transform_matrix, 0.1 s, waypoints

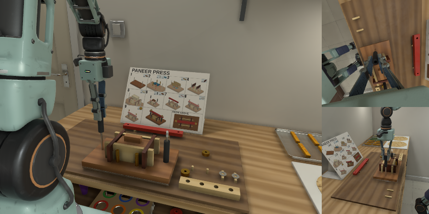R 431 112 187, 0 -1 -100, 100 1 0, 19. Base. Camera -159 -254 466, 91 23 -35, 26 -97 3
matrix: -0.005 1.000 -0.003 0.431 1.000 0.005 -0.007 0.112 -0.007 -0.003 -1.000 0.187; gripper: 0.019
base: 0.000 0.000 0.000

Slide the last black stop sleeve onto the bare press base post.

matrix: -0.007 1.000 -0.004 0.430 1.000 0.007 0.000 0.111 0.000 -0.004 -1.000 0.148; gripper: 0.000
base: 0.000 0.000 0.001
